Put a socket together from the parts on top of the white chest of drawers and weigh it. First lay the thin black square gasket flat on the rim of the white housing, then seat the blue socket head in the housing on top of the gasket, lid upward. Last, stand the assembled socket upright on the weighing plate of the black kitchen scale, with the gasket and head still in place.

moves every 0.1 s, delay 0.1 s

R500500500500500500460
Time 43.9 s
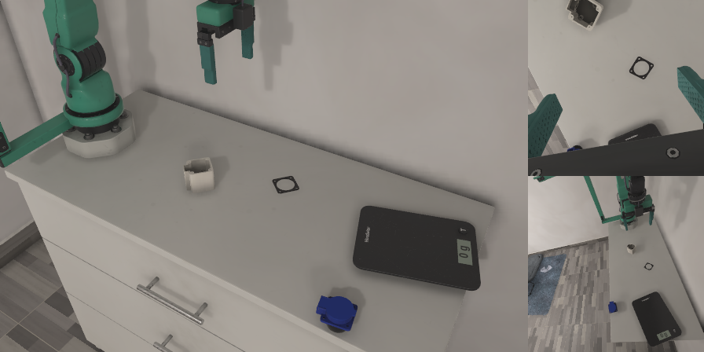C539 R483603455500600500551500586110

R504507499500499500460
R510517499500498500460
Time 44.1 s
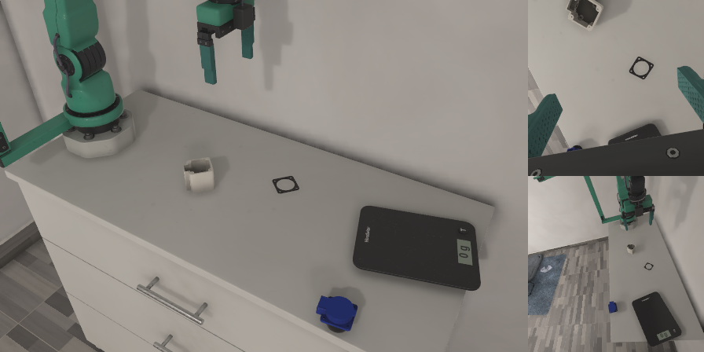C539 R483603455500600500551500586092

R518532497500493500464
R525545496500486500500
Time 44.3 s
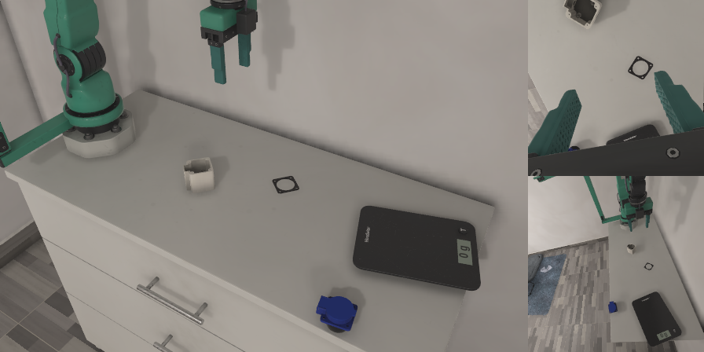C539 R486608454500600500549500587069

R531554495500479500500
R534559496500473500500
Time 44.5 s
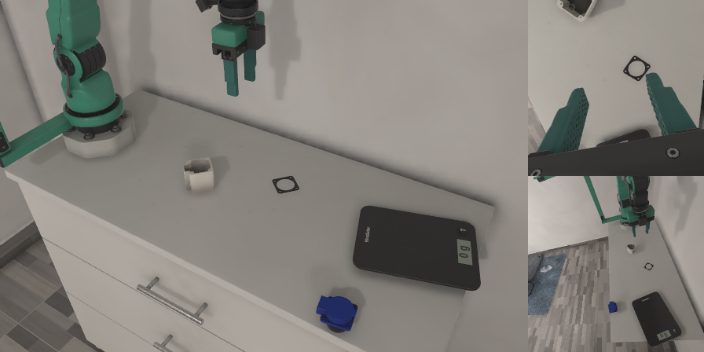C539 R491616454500600500539500592056

R535560495500470500500
R534561495500468500500
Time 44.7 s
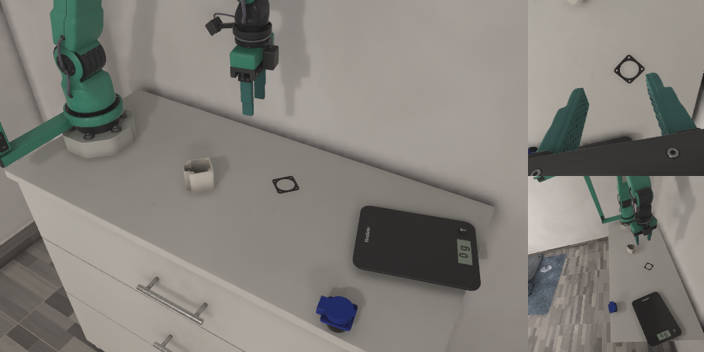C539 R497627453500600500523500597056

R533562495500468499500
R531563495500468499500
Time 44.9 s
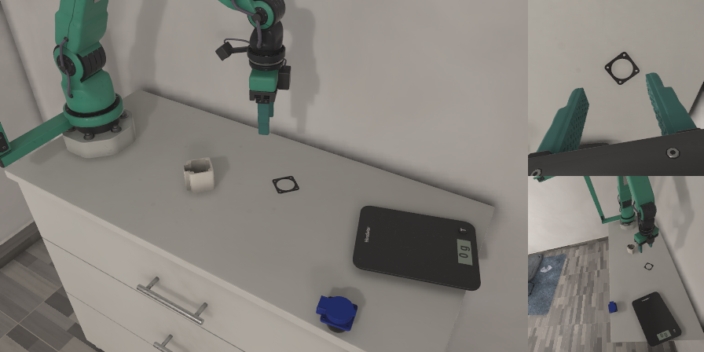C539 R502637452499600500504500600056

R527564496500471499500
R522563497500475499500
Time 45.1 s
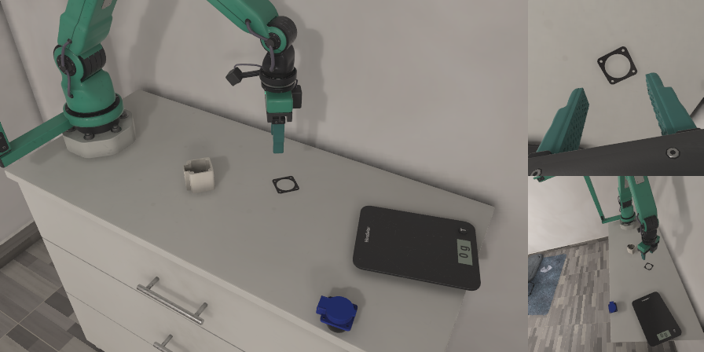C539 R507648451500600500486500599056

R516556498500482499500
R510543499
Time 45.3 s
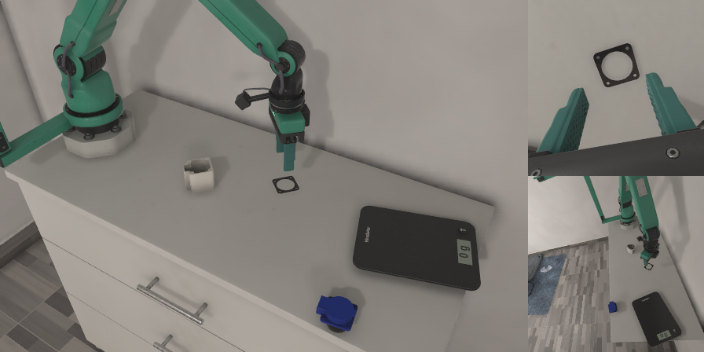C539 R511659451500600500473500596056

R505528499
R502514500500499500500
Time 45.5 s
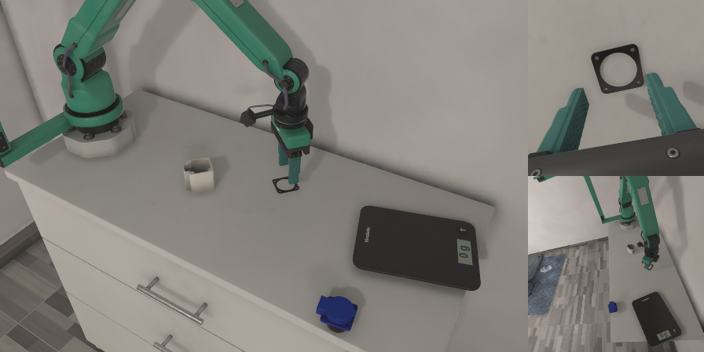C539 R512664451500600500470500595056

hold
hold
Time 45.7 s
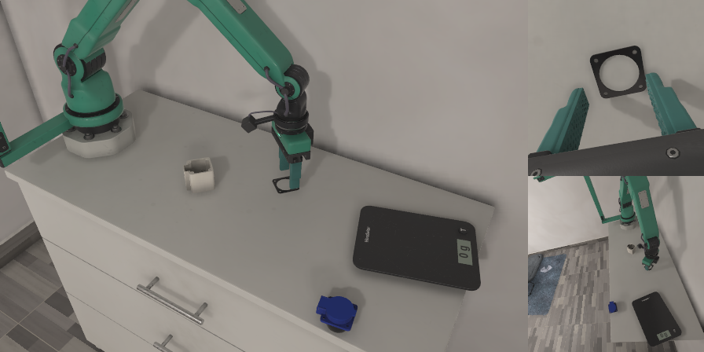C539 R512666451500600500470500595056

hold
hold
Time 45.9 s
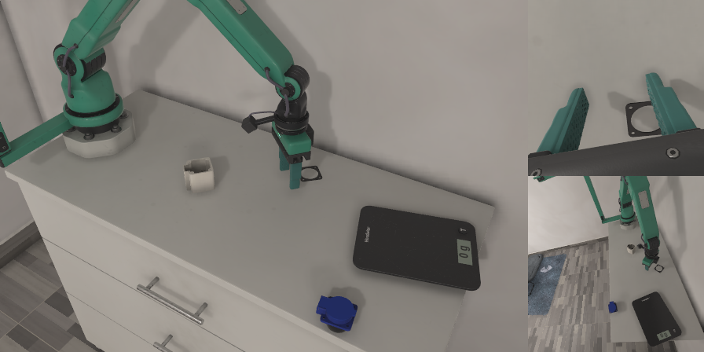C539 R512666451500600500470500595056

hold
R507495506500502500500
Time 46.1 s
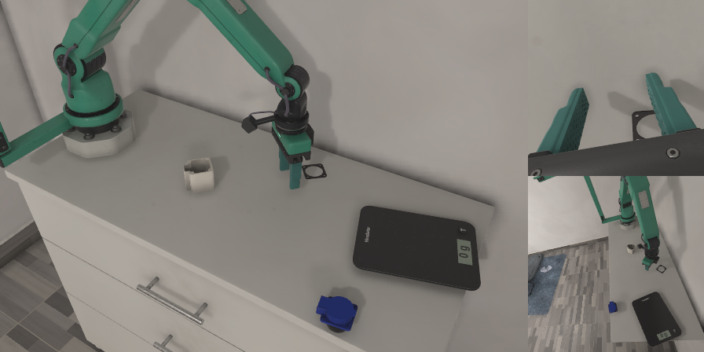C539 R512666451500600500470500595056

R516491513500504500500
R530492524500509500500
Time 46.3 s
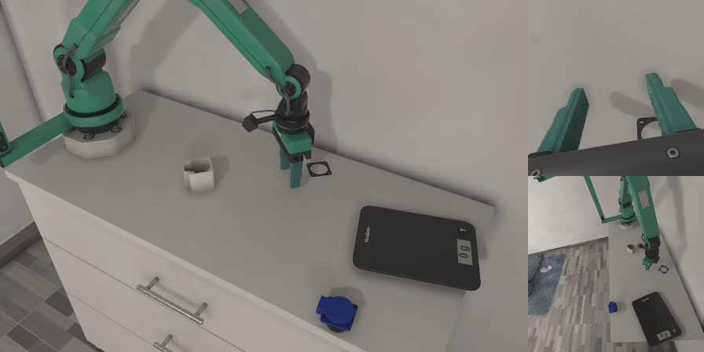C539 R514664453500600500472500596056

R537497530500512500500
R535504529500511500500
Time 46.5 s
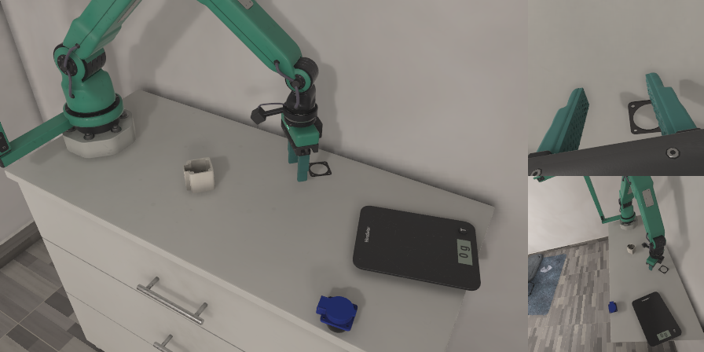C539 R520663457500600500478500598056

R526508521
R515507512
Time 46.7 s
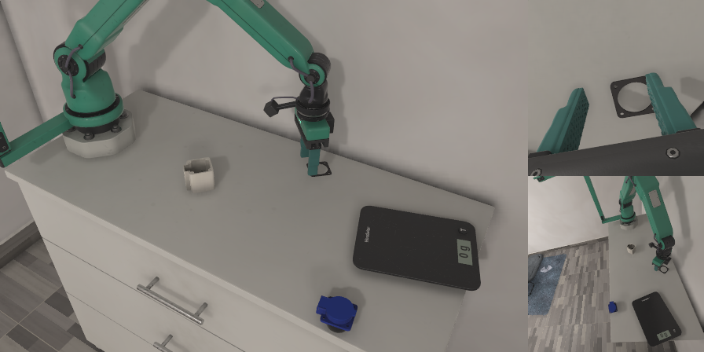C539 R525665462500600500483500599056

R507504505500501499500
hold
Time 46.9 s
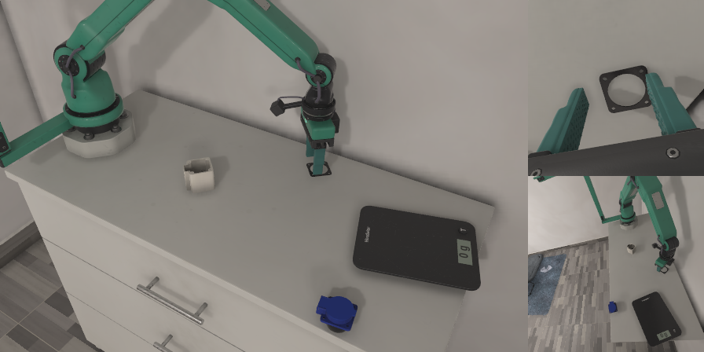C539 R527666463500600500484500599056

hold
hold
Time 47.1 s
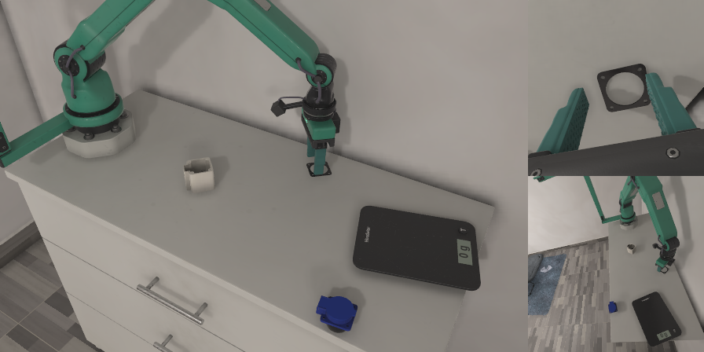C539 R527666463500600500484500599056

R505504504500500500500
R510508507
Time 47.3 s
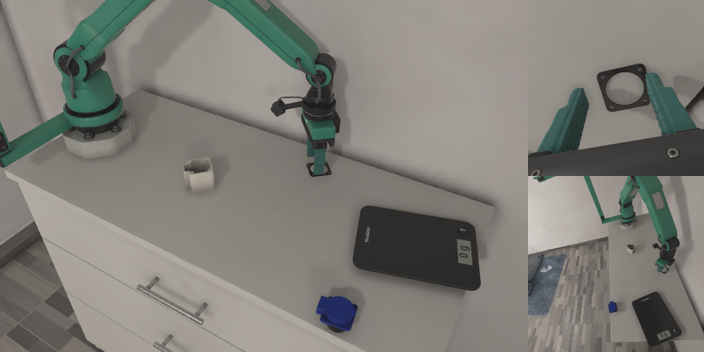C539 R527666463500600500484500599056

R510512507
R506514504
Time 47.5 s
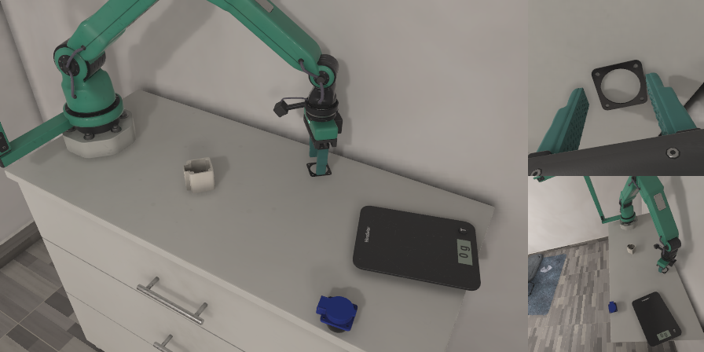C539 R529668465500600500484500599056

R502512501
R501509501
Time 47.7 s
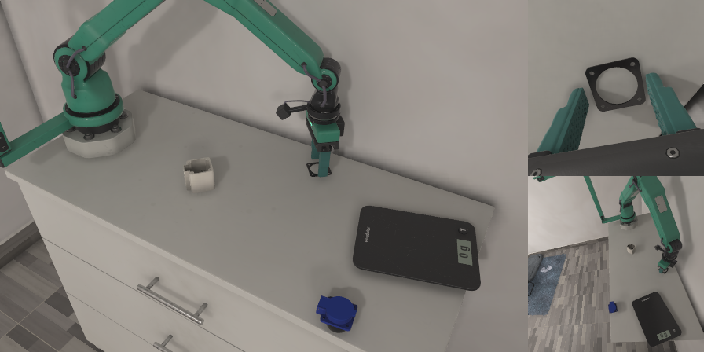C539 R530670465500600500484500599056

hold
R500502500
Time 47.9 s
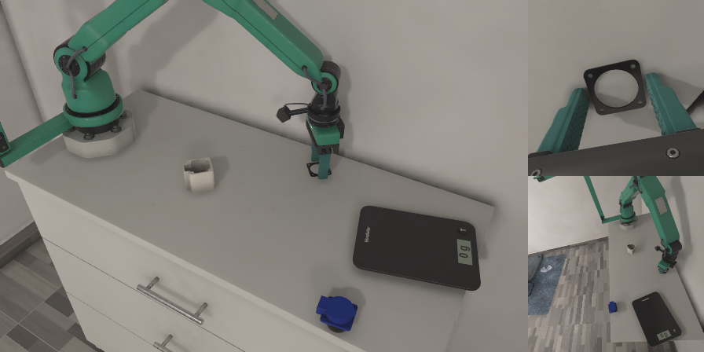C539 R530671465500600500484500599056

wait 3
R500500500500500500497
hold
hold
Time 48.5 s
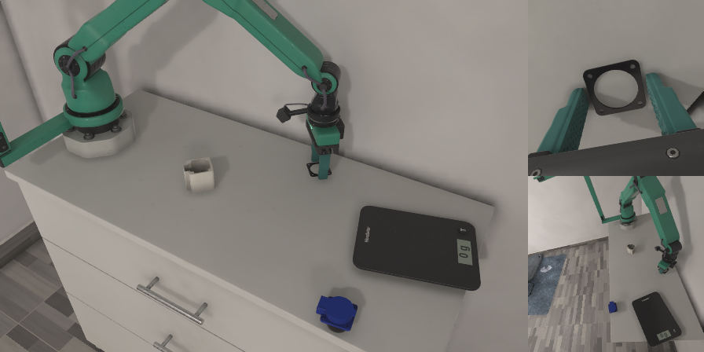C539 R530671465500600500484500599056

R500500500500500500497
hold
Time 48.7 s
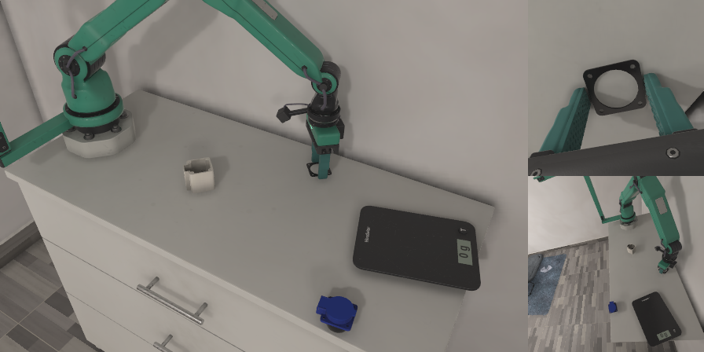C539 R530671465500600500484500599051

R500500500500500500497
hold
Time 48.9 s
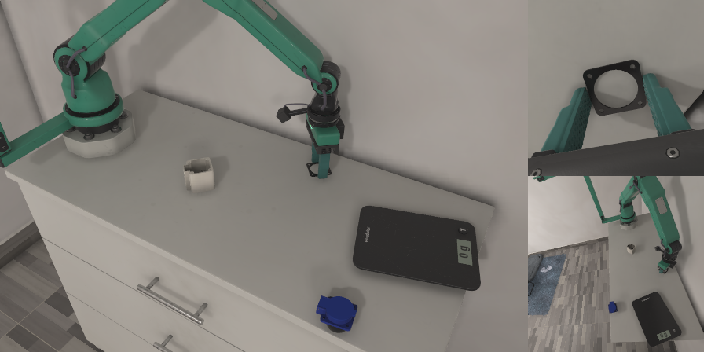C539 R530671465500600500484500599048

R500500500500500500497
hold
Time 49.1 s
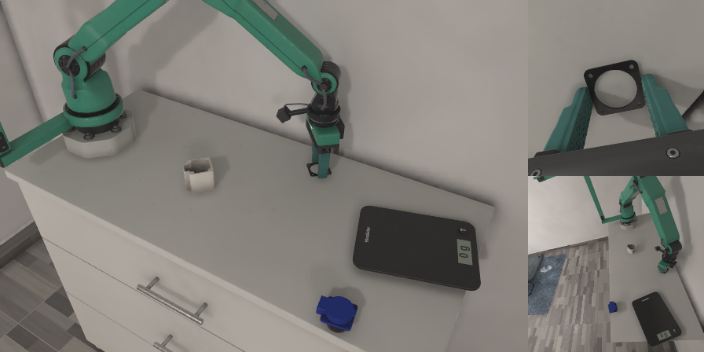C539 R530671465500600500484500599045

R500500500500500500497
hold
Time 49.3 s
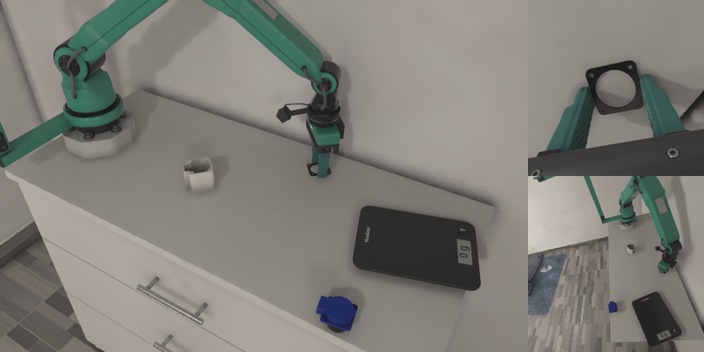C539 R530671465500600500484500599043

R500500500500500500497
hold
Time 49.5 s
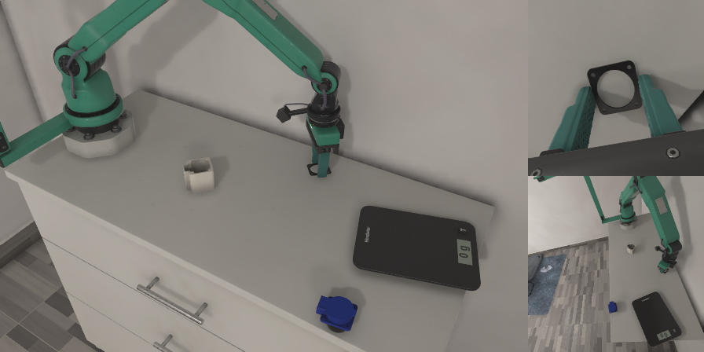C539 R530671465500600500484500599040

R500500500500500500497
hold
